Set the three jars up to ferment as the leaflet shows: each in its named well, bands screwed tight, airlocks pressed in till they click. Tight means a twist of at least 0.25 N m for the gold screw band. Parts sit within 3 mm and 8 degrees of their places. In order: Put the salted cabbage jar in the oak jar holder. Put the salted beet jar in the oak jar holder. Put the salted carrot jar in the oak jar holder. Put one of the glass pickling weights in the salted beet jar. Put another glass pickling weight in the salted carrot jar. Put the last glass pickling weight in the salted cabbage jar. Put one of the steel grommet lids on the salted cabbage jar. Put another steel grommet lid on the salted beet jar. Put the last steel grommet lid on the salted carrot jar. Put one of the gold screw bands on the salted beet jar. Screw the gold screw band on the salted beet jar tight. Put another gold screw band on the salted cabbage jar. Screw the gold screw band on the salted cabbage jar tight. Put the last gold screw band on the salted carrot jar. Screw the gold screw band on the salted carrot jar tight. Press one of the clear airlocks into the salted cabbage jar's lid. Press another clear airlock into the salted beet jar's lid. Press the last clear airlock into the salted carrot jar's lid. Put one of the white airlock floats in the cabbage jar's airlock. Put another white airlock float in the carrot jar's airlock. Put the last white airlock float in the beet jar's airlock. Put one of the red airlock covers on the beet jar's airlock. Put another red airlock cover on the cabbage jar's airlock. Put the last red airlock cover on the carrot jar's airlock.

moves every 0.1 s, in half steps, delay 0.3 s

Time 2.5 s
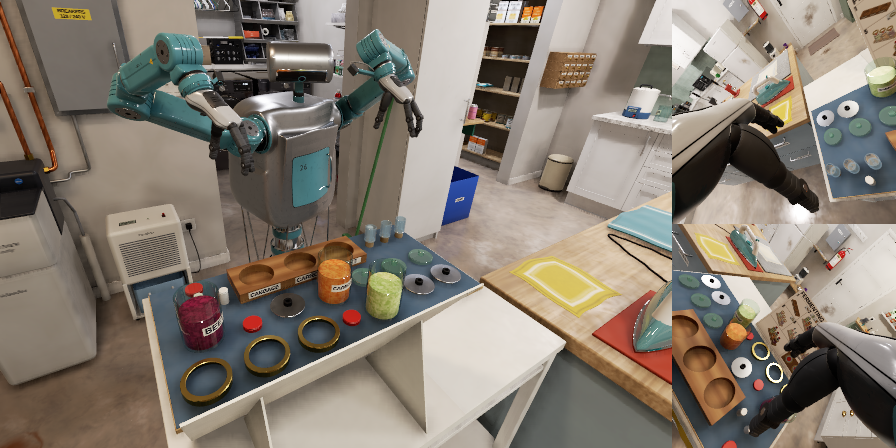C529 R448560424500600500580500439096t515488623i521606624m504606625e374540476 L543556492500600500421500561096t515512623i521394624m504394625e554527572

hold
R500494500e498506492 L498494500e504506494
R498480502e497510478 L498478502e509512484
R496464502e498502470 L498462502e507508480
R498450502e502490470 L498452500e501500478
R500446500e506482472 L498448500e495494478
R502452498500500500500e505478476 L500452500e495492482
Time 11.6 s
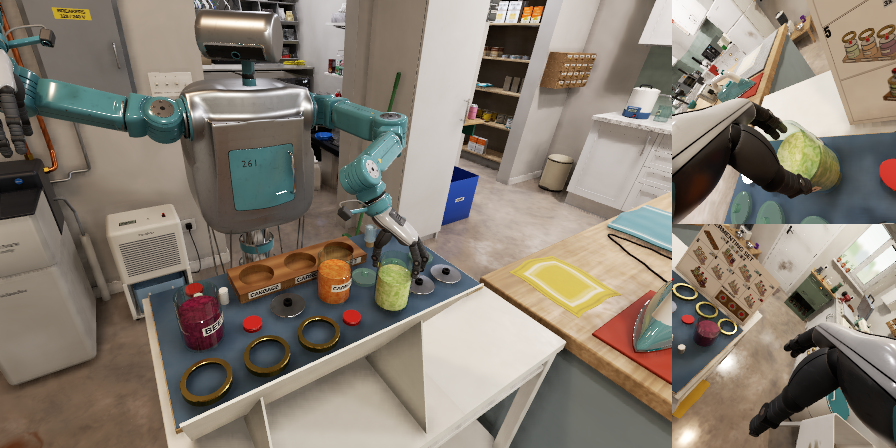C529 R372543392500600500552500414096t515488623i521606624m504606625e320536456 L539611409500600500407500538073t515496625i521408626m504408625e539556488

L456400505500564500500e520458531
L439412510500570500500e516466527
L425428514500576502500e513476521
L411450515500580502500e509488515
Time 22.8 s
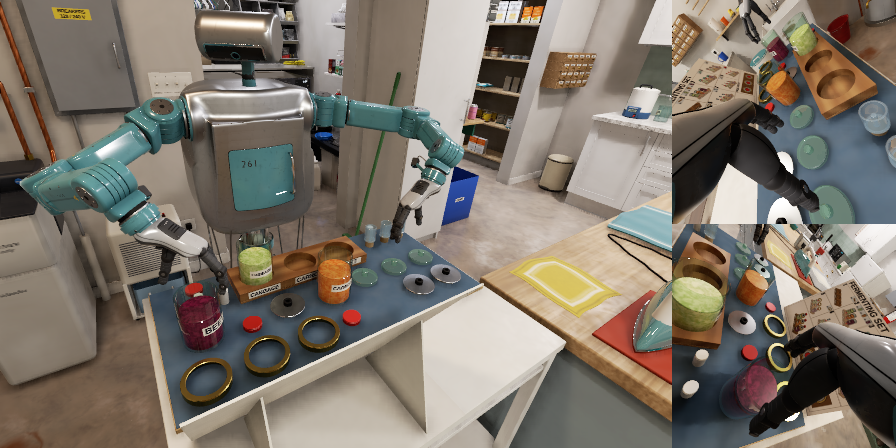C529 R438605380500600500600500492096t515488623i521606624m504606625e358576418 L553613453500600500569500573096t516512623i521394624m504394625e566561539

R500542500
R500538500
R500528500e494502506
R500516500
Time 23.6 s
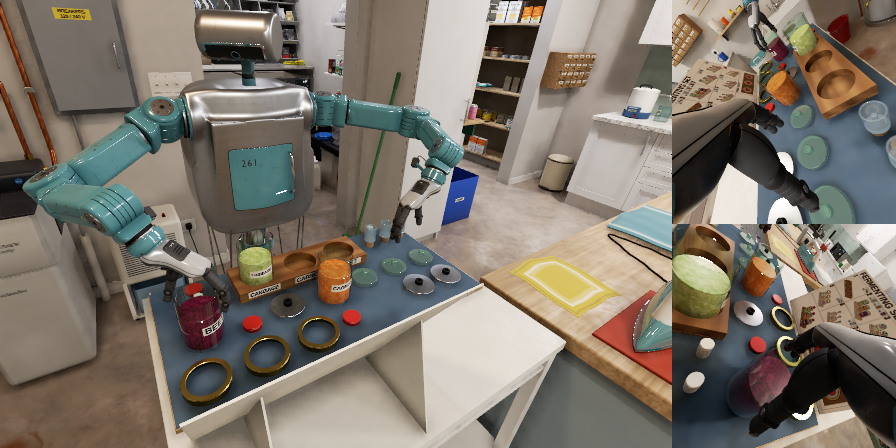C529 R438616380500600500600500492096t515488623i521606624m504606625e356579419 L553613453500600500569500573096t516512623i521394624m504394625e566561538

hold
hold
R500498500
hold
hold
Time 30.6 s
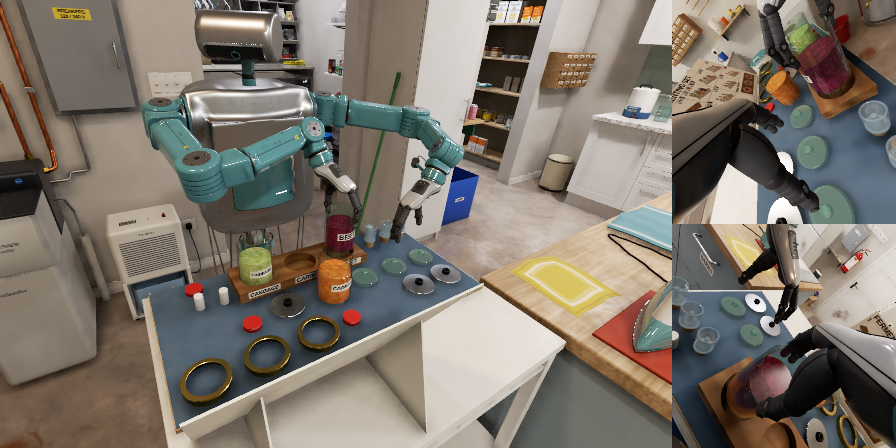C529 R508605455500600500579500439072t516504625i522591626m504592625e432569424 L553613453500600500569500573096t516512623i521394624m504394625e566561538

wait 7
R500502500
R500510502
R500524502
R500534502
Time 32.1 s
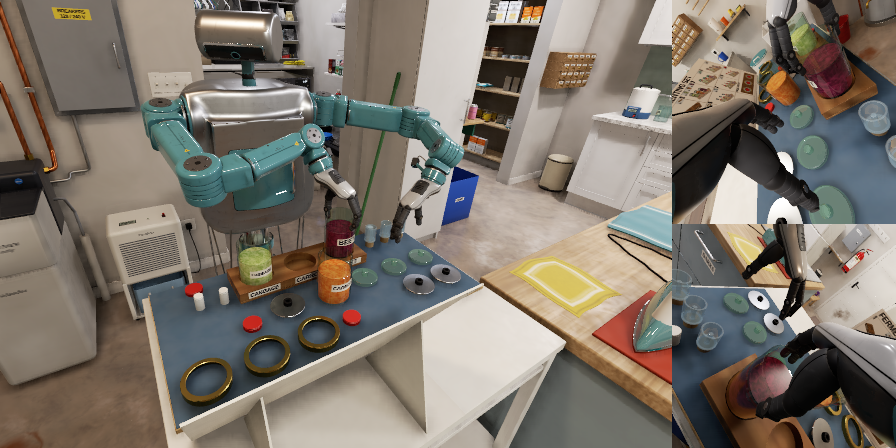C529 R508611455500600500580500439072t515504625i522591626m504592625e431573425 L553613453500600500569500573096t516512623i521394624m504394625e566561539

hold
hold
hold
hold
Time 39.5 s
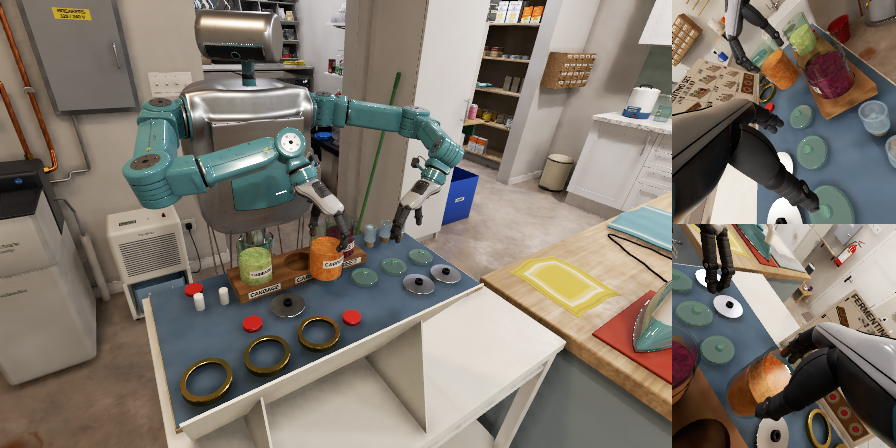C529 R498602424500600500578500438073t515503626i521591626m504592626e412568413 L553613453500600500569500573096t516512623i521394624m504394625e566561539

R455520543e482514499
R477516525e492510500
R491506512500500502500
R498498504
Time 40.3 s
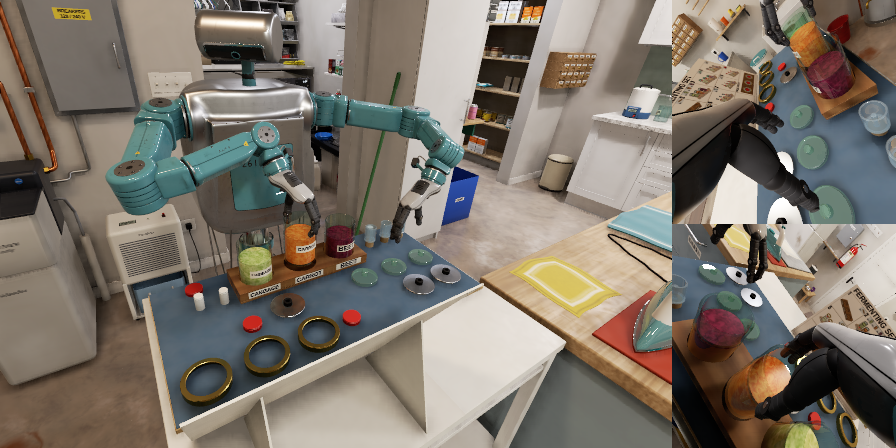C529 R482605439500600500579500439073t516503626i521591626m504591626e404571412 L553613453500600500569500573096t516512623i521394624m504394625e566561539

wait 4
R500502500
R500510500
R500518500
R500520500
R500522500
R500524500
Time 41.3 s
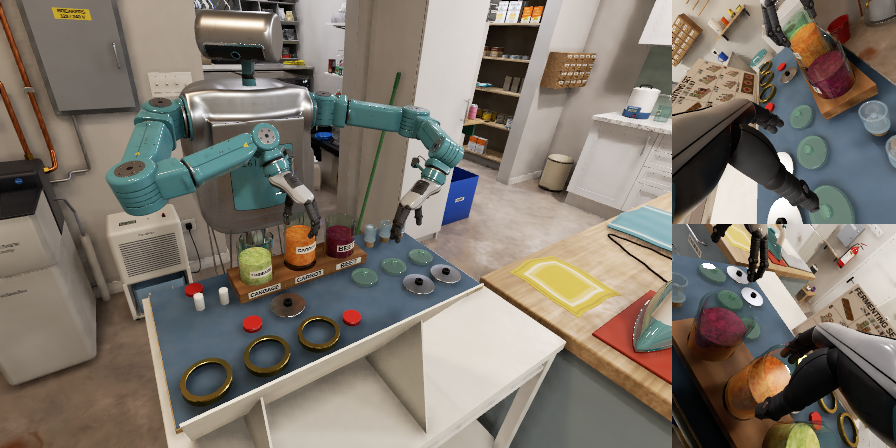C529 R482606439500600500579500439073t516503626i521591626m504591626e404572412 L553613453500600500569500573096t516512623i521394624m504394625e566561539

R500520500
R500514500
hold
hold
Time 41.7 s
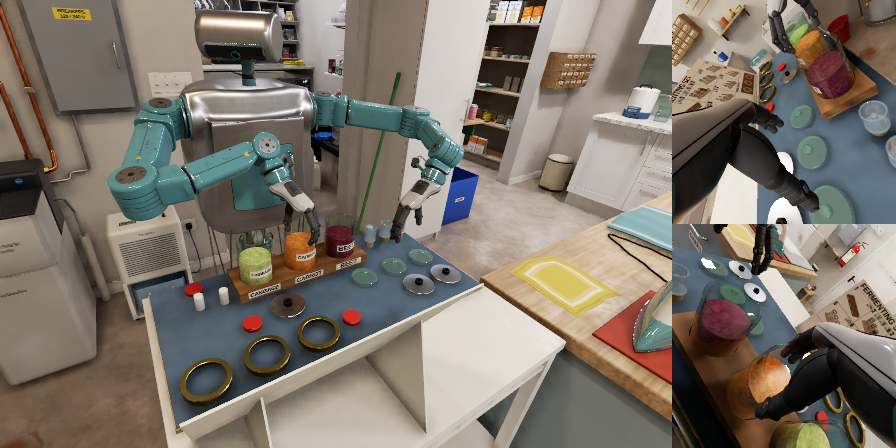C529 R482612439500600500579500439073t515503626i521591626m504591626e403575413 L553613453500600500569500573096t516512623i521394624m504394625e566561539

hold
hold
R500500500
hold
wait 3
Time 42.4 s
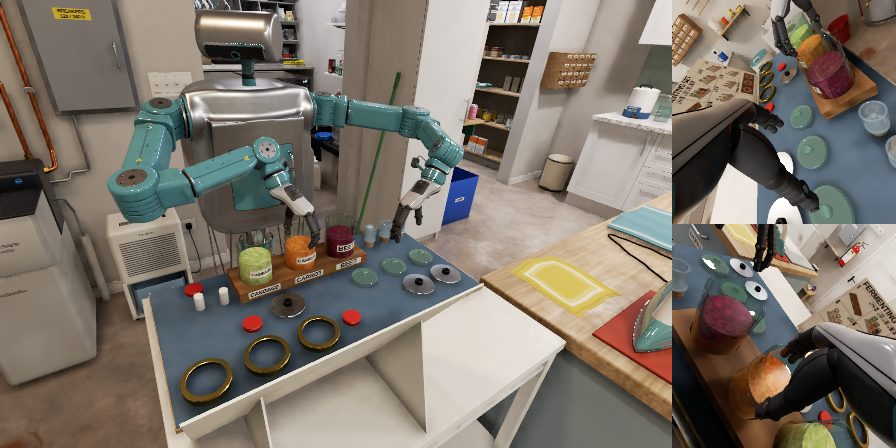C529 R482614439500600500579500439073t515503626i521591626m504591626e403576413 L553613453500600500569500573096t516512623i521394624m504394625e566561538

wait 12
R500502500t500520500i499484500m500492499 L516514507t500491501i500509501m500505500
Rt500502500i500498500m500499500 L531530516500502500500t500485501i500515501m500511500
Rt500499500i500501500m500501500 L549550525t499485501i500515501m500512500
R500502498t500499500i500502500m500502500 L558562529500502500500t499487500i500512500m500512500
Rt500499501i500502500m500502500 L551560525t500487500i500512500m500512500e498516504
R500498498t500499500i500502500m500503500 L533544516500502500500t500487500i500512500m500512500
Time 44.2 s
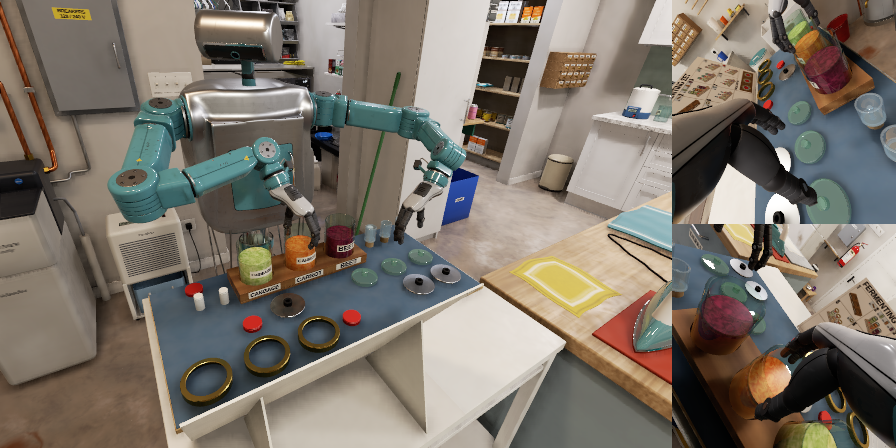C529 R482614439500600500579499439075t515501626i521591626m504592625e403576413 L556616454500600500569500572088t516504624i521403625m504399625e565562539

R500488500t500494499i500509500m500511500 L516522507t500488500i500512500m500512500
R500474500t500492498i500510499m500512500 L506508502t500490500i500511500m500512500
R500458500t500490497i500508498 Lt500492500i500505500m500512500
R498448498500498500500t500495499 Lt500498500i500504500m500505500
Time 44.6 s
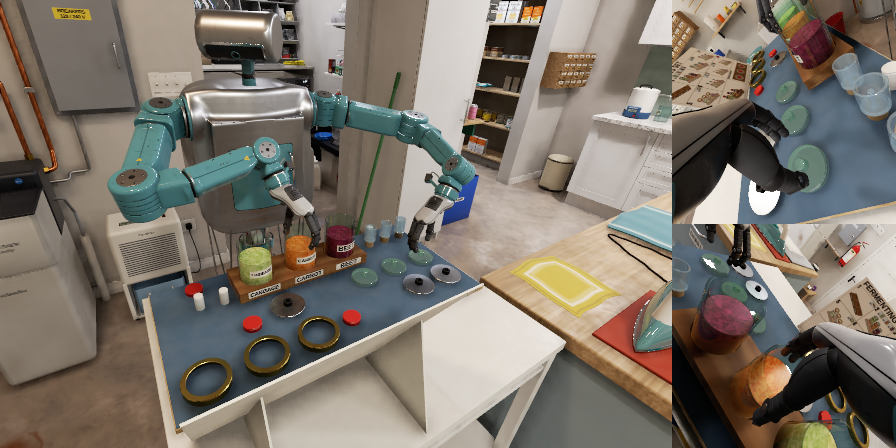C529 R482614439500600500579500439083t515496625i521594626m504594625e402576413 L566627459499600500570501571056t515488624i521419625m504414625e565566540

R483450481500494500500 Lt500498500m500505500
R464460458500492500500e443470483 Lt501493499i500507499m500503499
R446476435500492500500e409478483 Lt500499500i500501500m500502500
R434492422500492500500e388488491 Lt500492498i500505499m500503499
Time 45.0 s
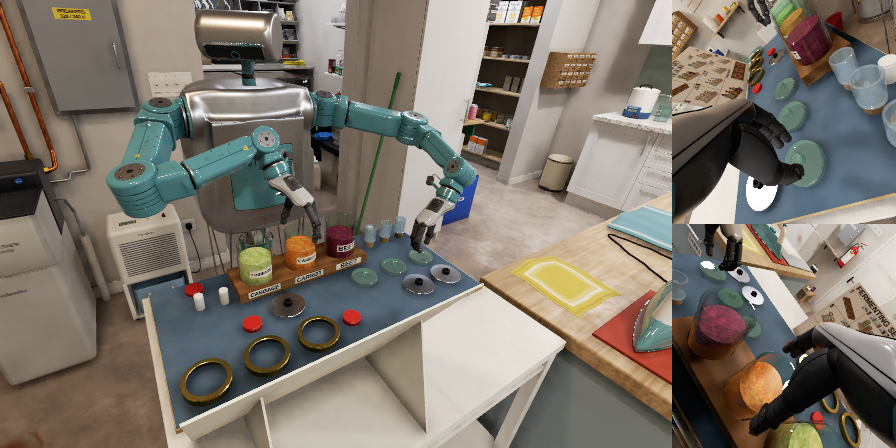C529 R482605439500600500580500440096t515487623i521601626m504606625e402571411 L567628459499600500570500571035t515478624i521429625m504428626e565566540

R429502418500492500500 Lt500502500i500497500m500500501
R427506416500492500500
R427512414500494500500 Lt500504501m500499500
R429514414500494500500
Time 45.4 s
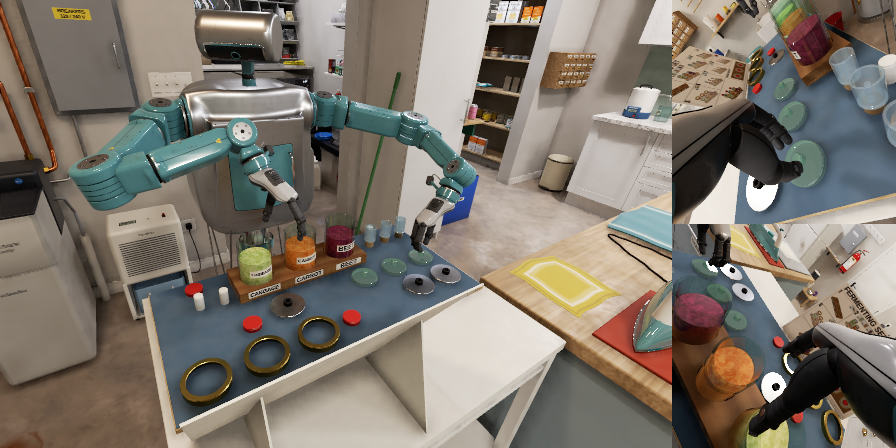C529 R472600427500600500583500444096t516488623i521601626m504606625e386568409 L567628459500600500570500571027t515474624i521433625m504430625e565566540

R429516416500494502500
R429516416500494502500
R429518418500494500500
R431520416500494500500
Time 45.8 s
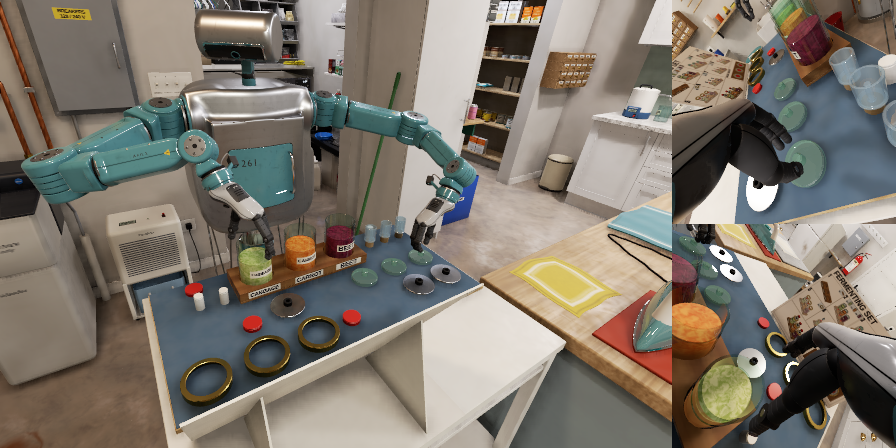C529 R456603409500600500586500449096t515488623i521601626m504606625e363567413 L567628459500600500570500571031t515476624i521430625m504430625e565566540

R431524418500494500500
R432528422500492500500
R447528439498492500500
R466526460498492500500
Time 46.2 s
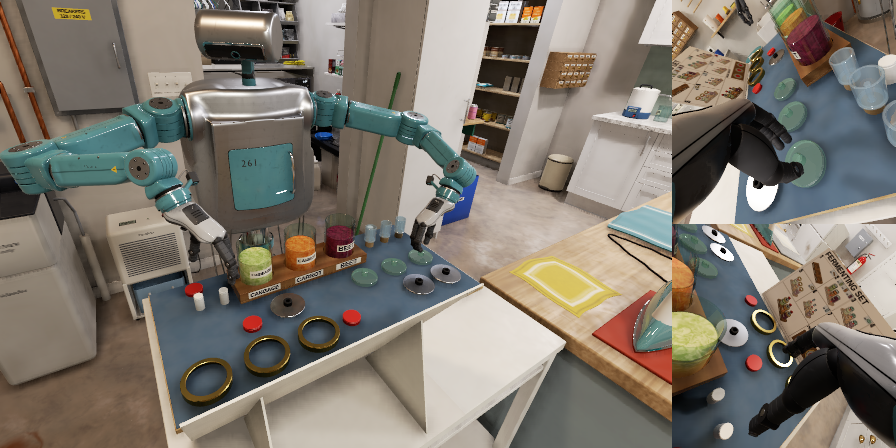C529 R441606391500600500588500453096t515488623i521601626m504606625e349566420 L567628459500600500570500571031t515476624i521430625m504430625e565566540

R485516481
hold
R500502500
hold
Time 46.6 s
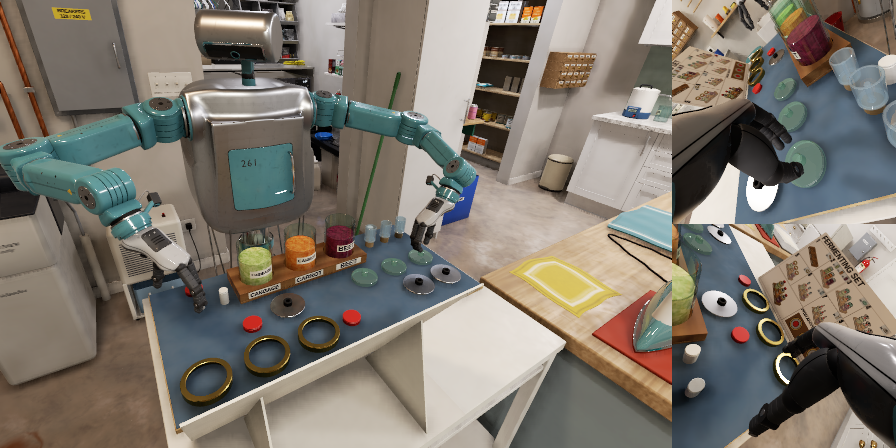C529 R429612378501600500591500458096t515488623i521601626m504606625e344566423 L567628459500600500570500571031t515476624i521430625m504430625e565566540

hold
L500512500
L502524500
L502528500
L500524500
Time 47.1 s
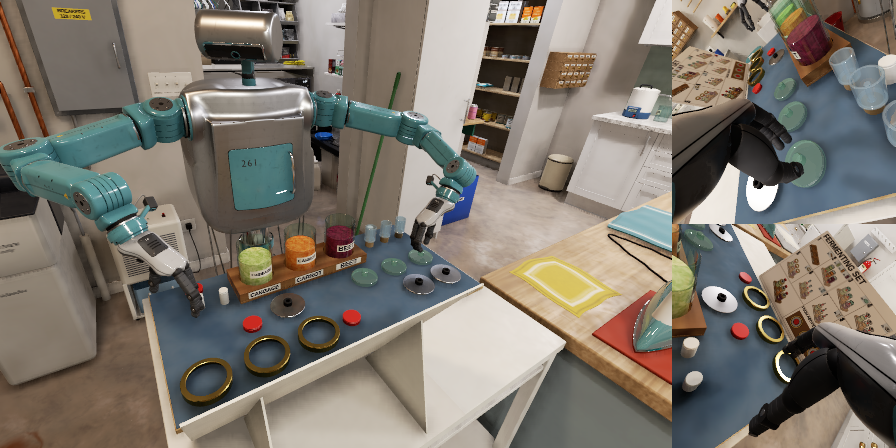C529 R429613378500600500591500458096t515488623i521601626m504606625e344566423 L567628459500600500570500571031t515476624i521430625m504430625e565567540

hold
hold
L500500500
hold
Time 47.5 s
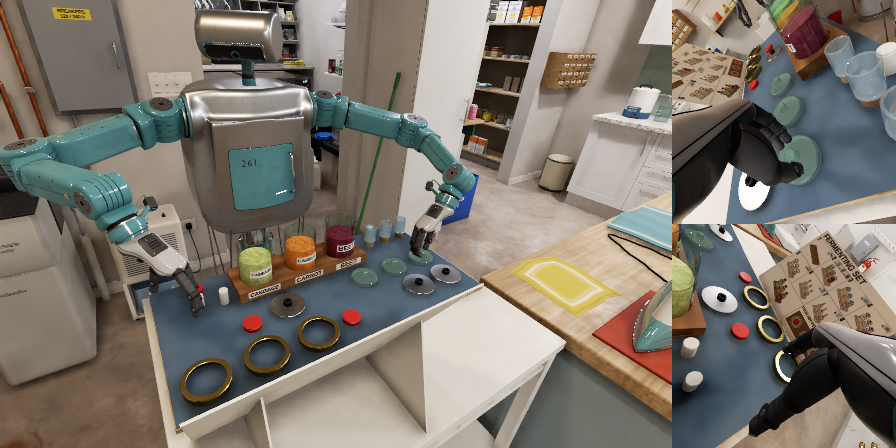C529 R429613378500600500591500458096t515488623i521601626m504606625e344566423 L567633459499600500570500571031t515476624i521430625m504430625e565568539

hold
Lt500495500i500504500m500504500
hold
Lt500495500m500505500
Lt500496500i500504500m500505500
Lt500496500m500505500
Lt500496500i500504500m500505500
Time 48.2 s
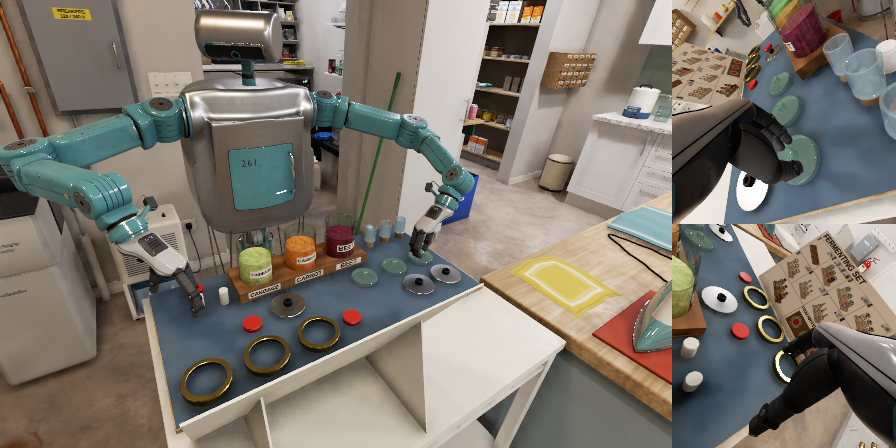C529 R429613378500600500591500458096t515488623i521601626m504606625e344566423 L567634459500600500570500571025t515473624i521433625m504433625e565569539

Lt500496500i500504500m500505500
Lt500501500i500504500m500505500
Li500504500m500499500
Li500504500m500499499
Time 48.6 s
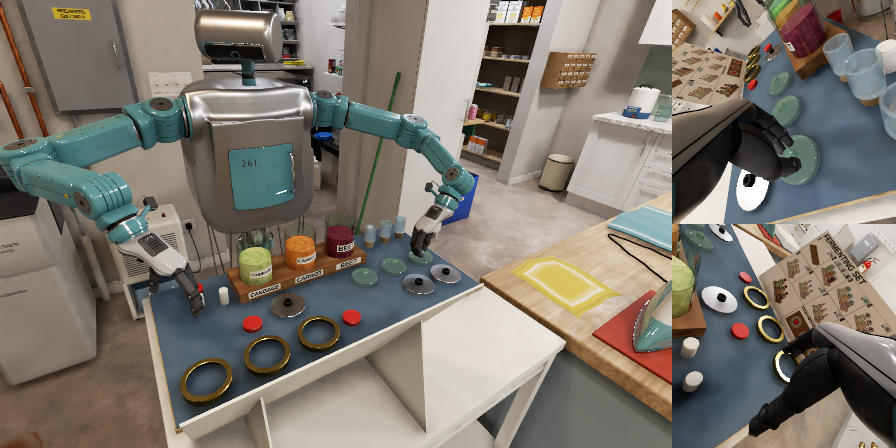C529 R429613378500600500591500458096t515488623i521601626m504606625e344566423 L567634459500600500570500571016t516469624i521437625m504439625e565569539

Li500502500
Lt500494498i500502499m500503499
Lt500491498i500503498m500505499
Lt500493499i500503499m500504500
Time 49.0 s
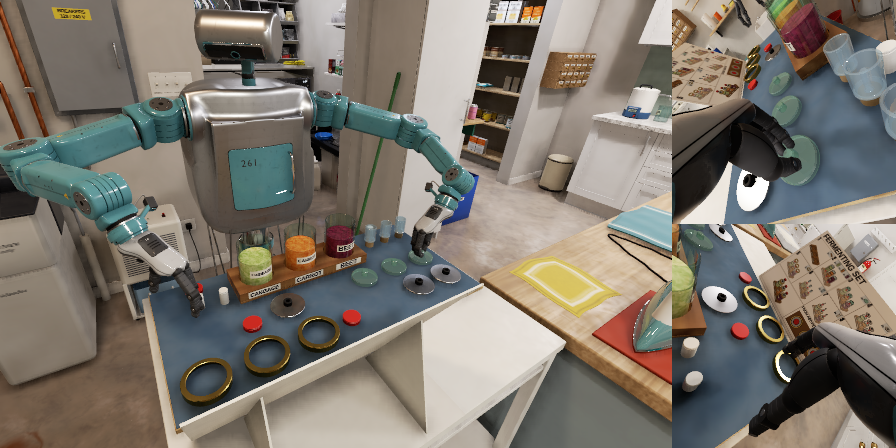C529 R429613378500600500591500458096t515488623i521601626m504606625e344566423 L567634459500600500570500571014t516470625i521441625m504440625e565569539

L500492500t500493499i500504499
L498476500t500492498i500505499m500503499
L482450499i500505498m500504498
L460428496500498500500t500490497i500506498m500505498
L440416494
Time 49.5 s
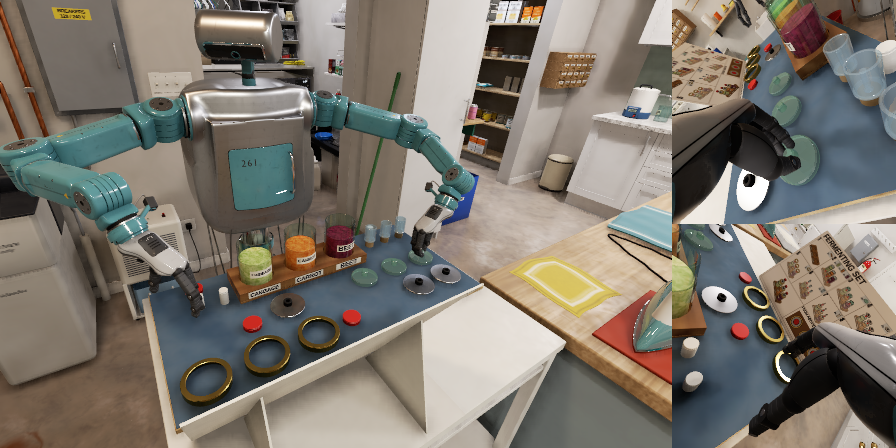C529 R429613378500600500591500458096t515488623i521601626m504606625e344566423 L567633460500600500570500571011t516468624i521441625m504441626e565568539

L426420494500498500500t501489497i499506498m501506498e505462516
Re500492498 L418430493500498500500t501488497i499507498
L414436493t501487496
L410440493500498502500
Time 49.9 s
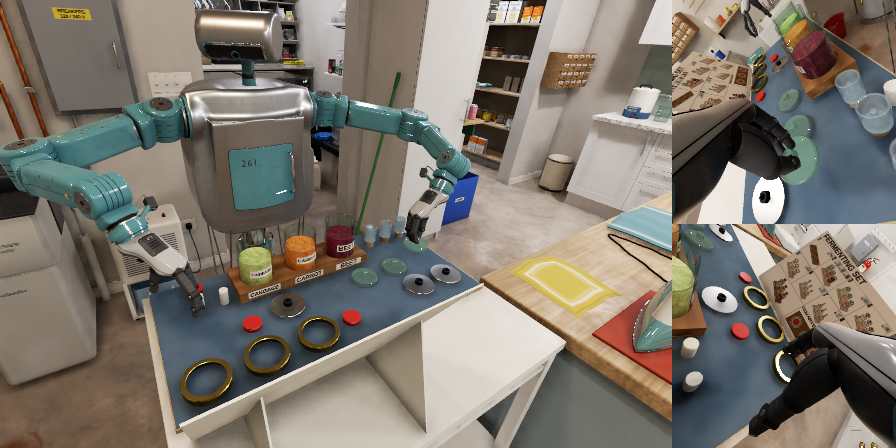C529 R429613378500600500591500458096t515488623i521601626m504606625e344566423 L558618459500600500569500572010t515467624i522442625m504442626e566561544

L406446491m500507497
R500500500 L404450490500498500500
L402456490500498500500
L398466492500498502500
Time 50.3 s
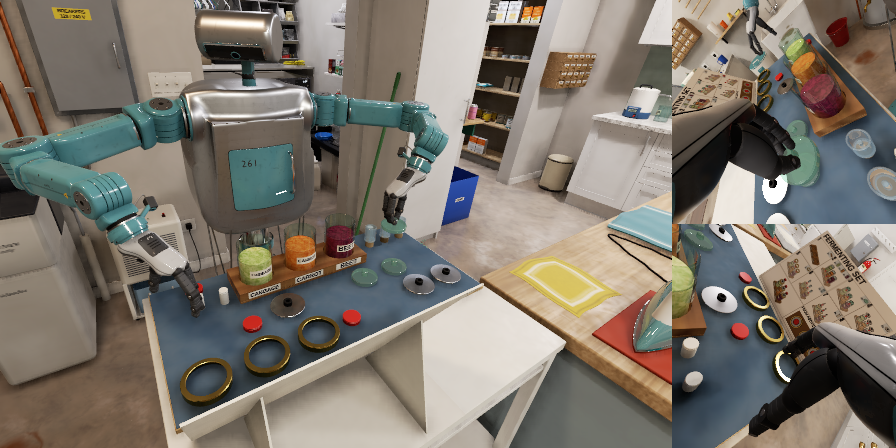C529 R429613378500600500591500458096t515488623i521601626m504606625e344565423 L542606458500600500568500573010t516467624i521442625m504442626e566557544

L396478492500498502500e495482456
L412498491e494486458
L444520495500498500500
L474524498
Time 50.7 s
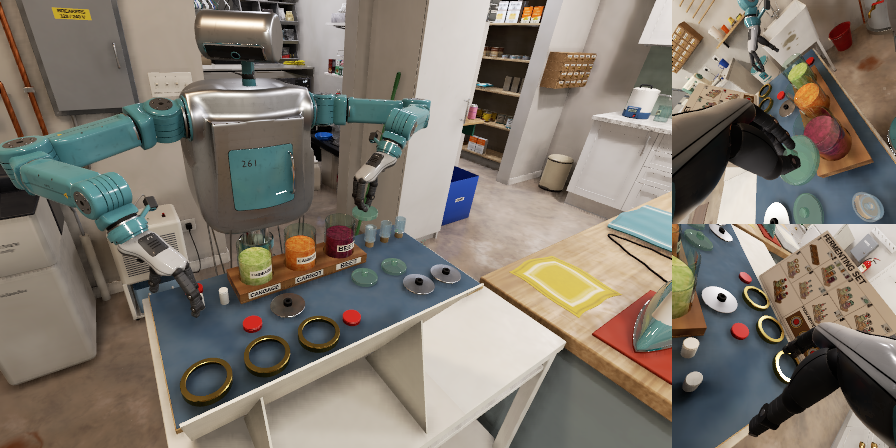C529 R429613378500600500591500458096t515488623i521601626m504606625e344565423 L518596456500600500567500574010t516467624i521442625m504442626e565552535

L490514501500498502500
hold
hold
hold
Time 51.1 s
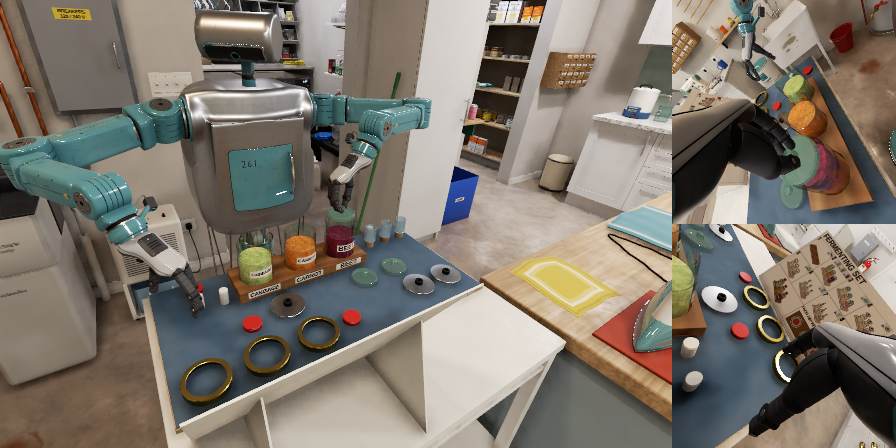C529 R429613378500600500591500458096t515488623i521601626m504606625e344565423 L507599455501600500566500575010t516467624i521442625m504442626e565552531

L502504498
L502512496
L502524498
L502532500
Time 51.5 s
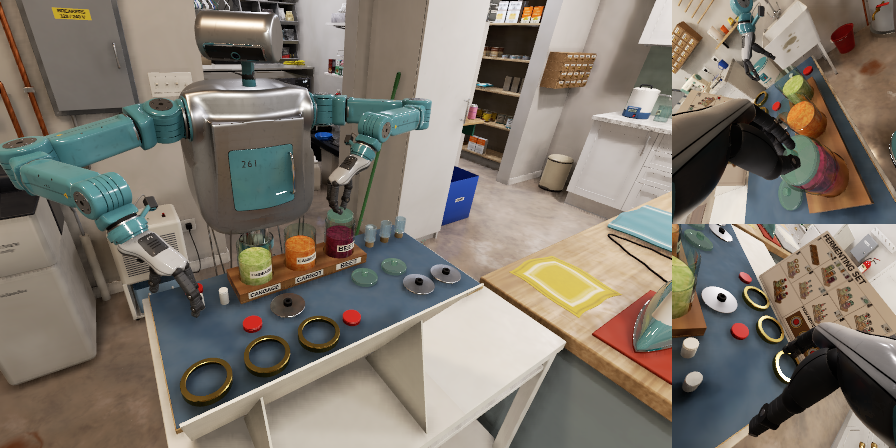C529 R429613378500600500591500458096t515488623i521601626m504606625e344565423 L507599455500600500566500575010t516467624i521442625m504442626e565553531

L500536500
L500534500m501508496
L500528500
L500522500
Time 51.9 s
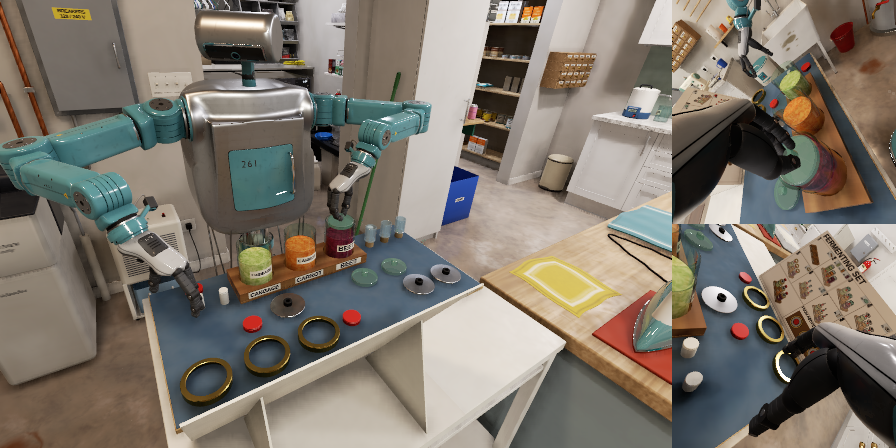C529 R429613378500600500591500458096t515488623i521601626m504606625e344565423 L507605455500600500566500575010t516467624i521442625m504442626e565555531

L500512500
L500504500
hold
hold
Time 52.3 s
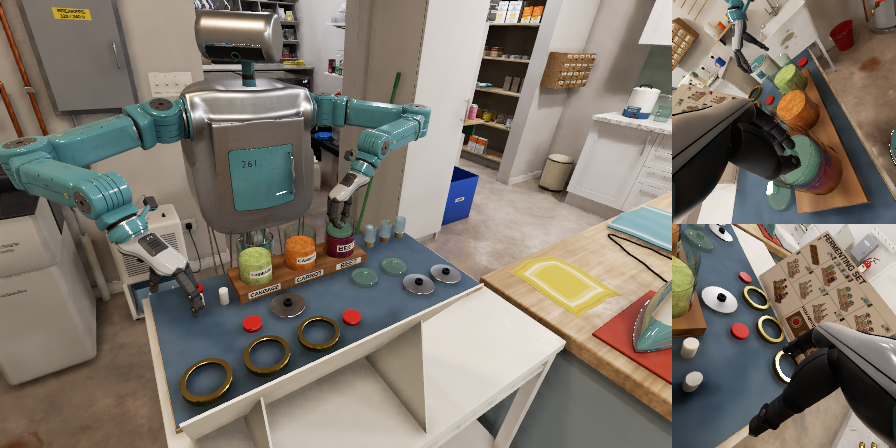C529 R429613378500600500591500458096t515488623i521601626m504606625e344565423 L507611455500600500566500575009t516467624i521442625m504442625e565558531

hold
Lt500493498i500503499m500504498
Lt500499500i500501500m500501500
L500498500t500501500i500499500m500499500
L500494500t500501500i500498500m500498500
L500484498t500501500i500497500m500497500
L500474498t500501500
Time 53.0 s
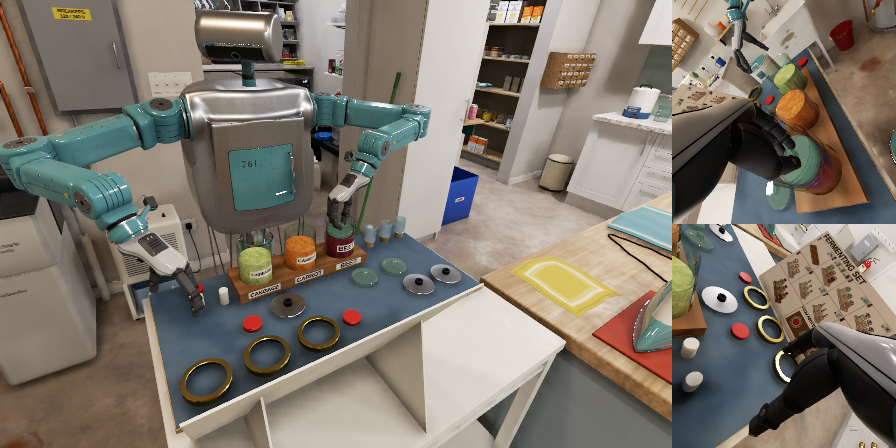C529 R429613378500600500591500458096t515488623i521601626m504606625e344565423 L507611455500600500566500575011t516468625i521442625m504442625e565558531

L504460498i500498500m500497500
L514450499t499500500e502474508
L551466491500498500500i500499500e501482514
L585494483i500499500e503500520
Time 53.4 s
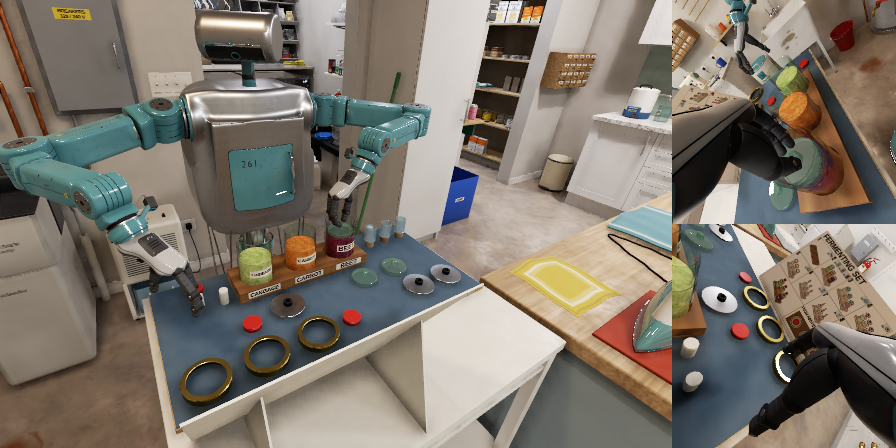C529 R429613378500600500591500458096t515488623i521601626m504606625e344565423 L507607454500600500566500575016t516470625i521439625m504439626e565556531

L601522480e503514518
L599538480
L591552481500498500500
L583562483
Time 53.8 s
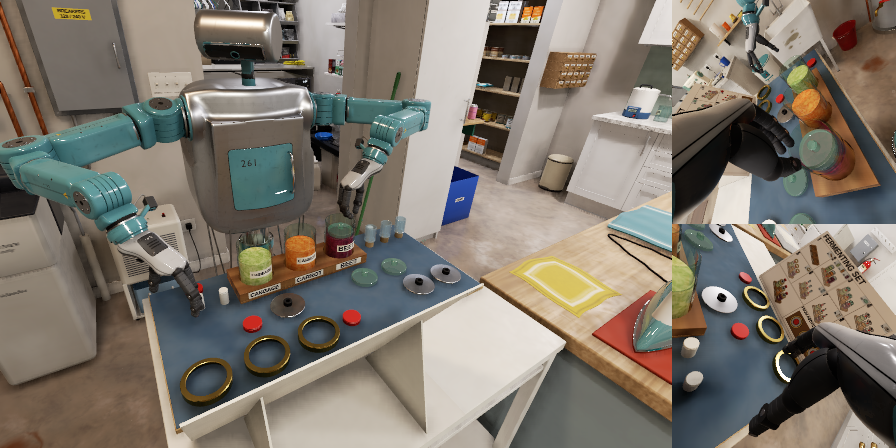C529 R429613378500600500591500458096t515488623i521601626m504606625e344565423 L517601452500600500565500576017t515470625i521438625m504438626e565554534

L573578484
L559586487
L536574494500498498500
L516554497
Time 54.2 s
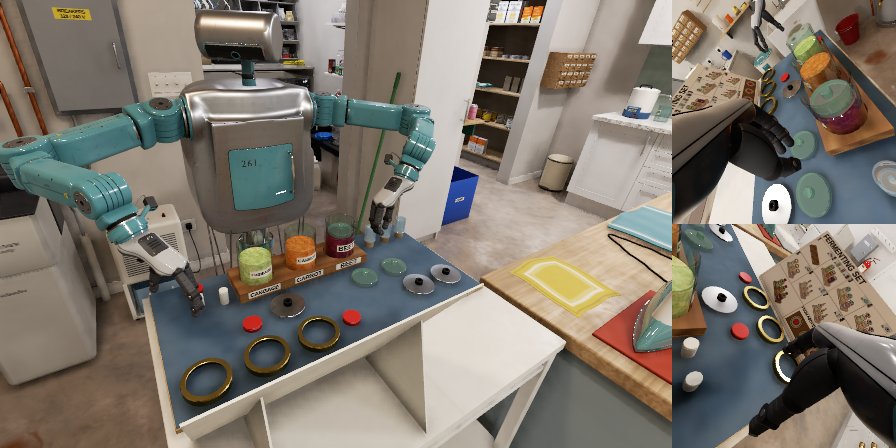C529 R429613378500600500591500458096t515488623i521601626m504606625e344565423 L537612448499600500565501576017t515470625i521438625m504438626e565560535

L504528498
L500510500
hold
hold
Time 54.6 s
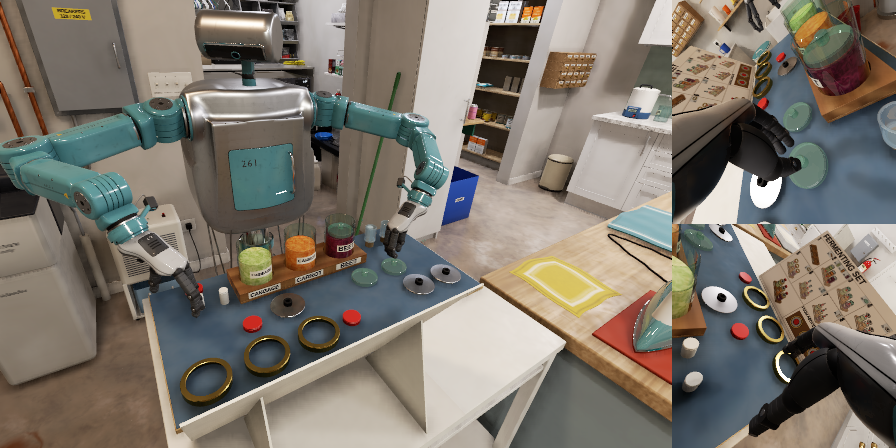C529 R429613378500600500591500458096t515488623i521601626m504606625e344565423 L546627446499600500564500577017t515470625i521438625m504438626e564567533

hold
L500504500t500504500i500495500m500495500
L500512500t500507500i500493500m500493500
L500524500e498502496
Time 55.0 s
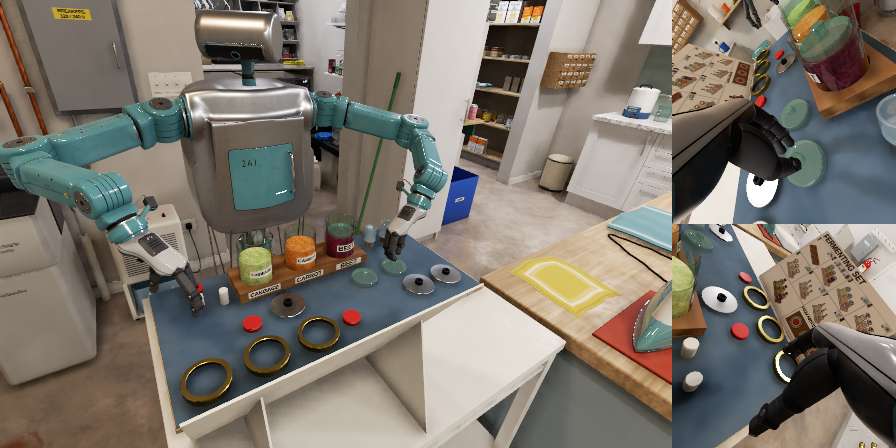C529 R429613378500600500591500458096t515488623i521601626m504606625e344565423 L546628446500600500564500577017t515470625i521438625m504438626e564567533

L500528500
L500518500
L500508500m500499500
hold
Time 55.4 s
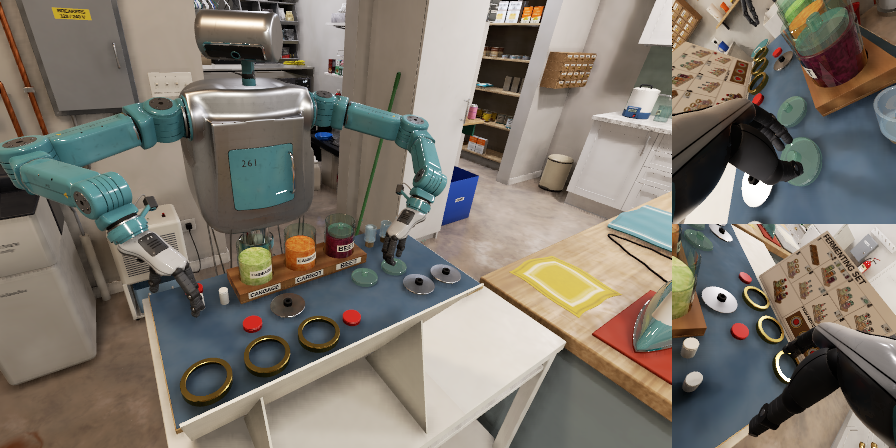C529 R429613378500600500591500458096t515488623i521601626m504606625e344565423 L546632446500600500564500577030t515476625i521431625m504431626e564568532

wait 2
Lt500493500i500505500m500506500
hold
Lt500493500i500505500m500506500
Lt500494500i500505500m500506500
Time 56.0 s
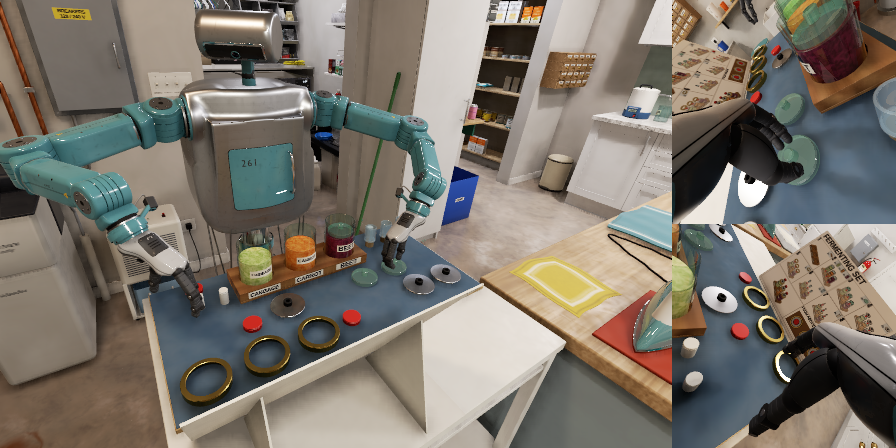C529 R429613378500600500591500458096t515488623i521601626m504606625e344565423 L546633446500600500564500577029t515475625i521431625m504431626e563569532

Lt500495500i500505500m500506500
Li500505500m500506500
Lt500500499i500505500m500506499
Li500505500m500501499
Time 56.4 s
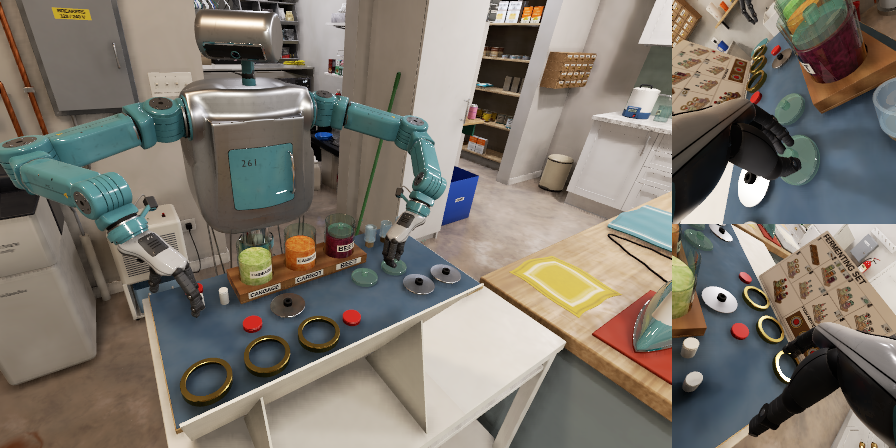C529 R429613378500600500591500458096t515488623i521601626m504606625e344565423 L546633446500600500564500577016t515468625i521437625m504438626e563569532

Lt500493498i500502499m500502499
Lt501486497i499503498m500502499
Lt501484496i499505498m500504499
Lt501488497i499505498
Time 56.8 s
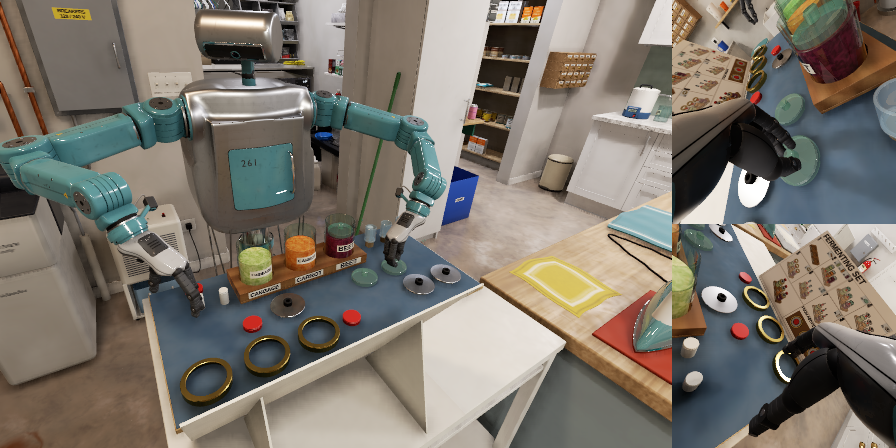C529 R429613378500600500591500458096t515488623i521601626m504606625e344565423 L546633446500600500564500577012t515469625i522442626m504442626e563569532

L498492498t500490497m501505498
L496478496i500506498
L483458485
L464440468
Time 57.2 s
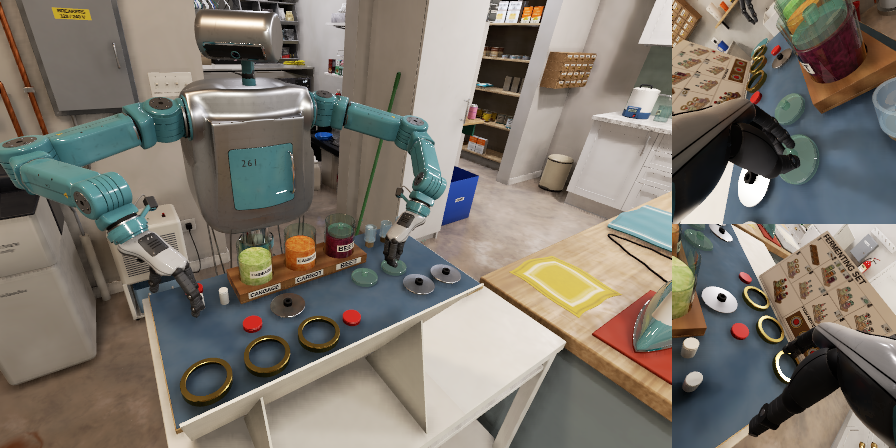C529 R429613378500600500591500458096t515488623i521601626m504606625e344565423 L546633446500600500564500577010t515466625i521441625m503441626e563569532

L444432457
L434434456t501488496i499507497m500506497
L428440460t501487496i499508497e491470455
L424442465t501486496e489466455
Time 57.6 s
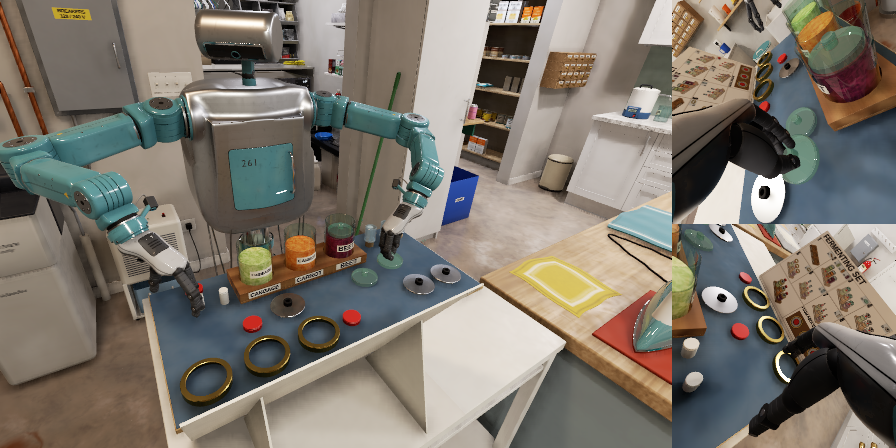C529 R429613378500600500591500458096t515488623i521601626m504606625e344565423 L539622441500600500564500577010t515466625i522441625m504441626e563564527

L420444471e488466461
L415448477
L413452485500498500500
L410452495
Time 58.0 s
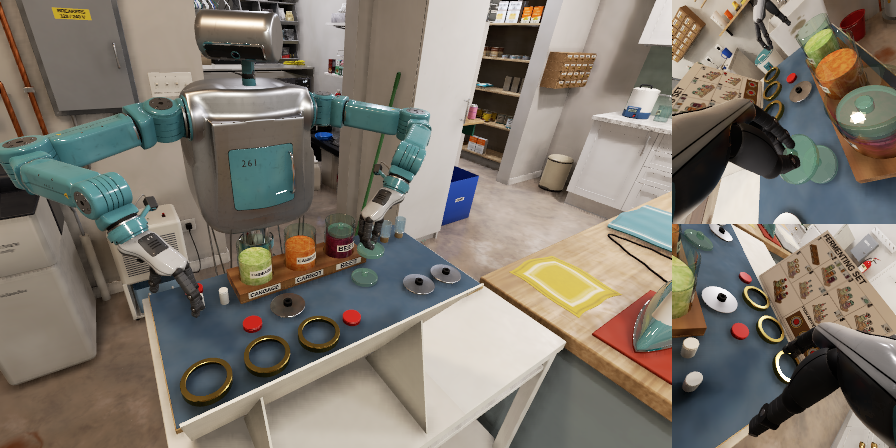C529 R429613378500600500591500458096t515488623i521601626m504606625e344565423 L525611434500600500564500577010t515466625i521441625m504441626e561559520

L408456503
L407462511
L407472521e483468475
L408484531e483468477
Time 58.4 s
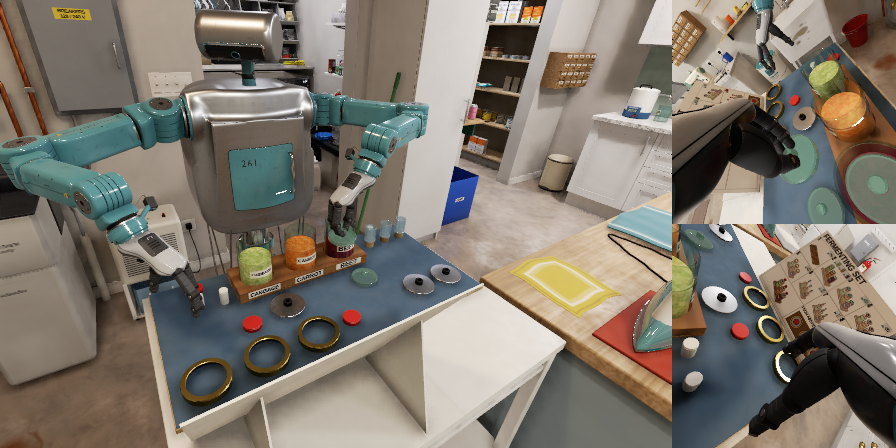C529 R429613378500600500591500458096t515488623i521601626m504606625e344565423 L506601432500600500563500577009t515466625i521441625m504441626e558553512

L422500531e485482479
L451518523
L477522513500500502500
L492514506
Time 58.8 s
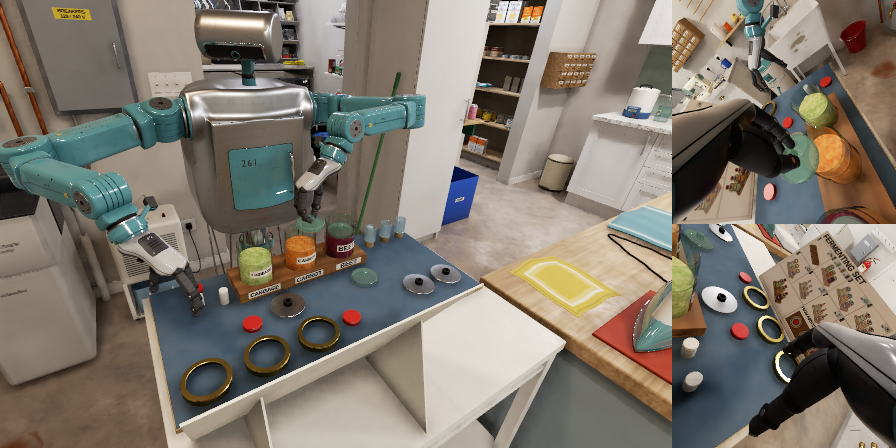C529 R429613378500600500591500458096t515488623i521601626m504606625e344565423 L486596437500600500563500577009t515466625i521441625m504441626e554546506

hold
hold
hold
hold
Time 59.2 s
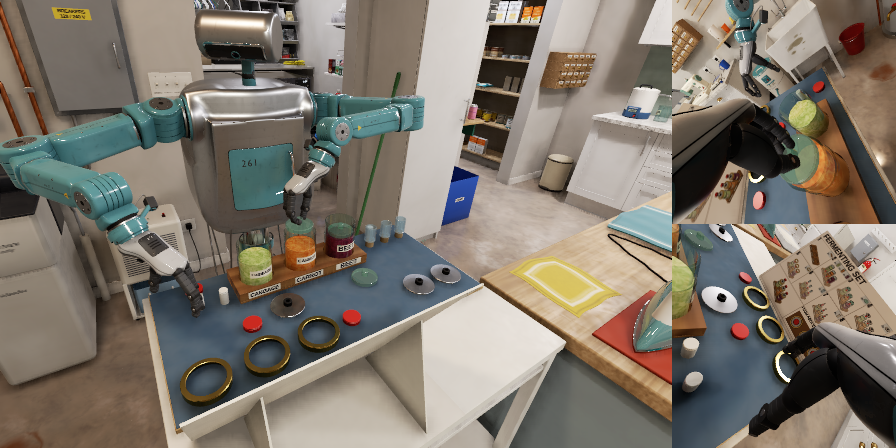C529 R429613378500600500591500458096t515488623i521601626m504606625e344565423 L481599439500600500563500577009t515466625i521441625m504441626e553547504

hold
L502498500
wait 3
L500506502
L500514504
L500524502
L500530500
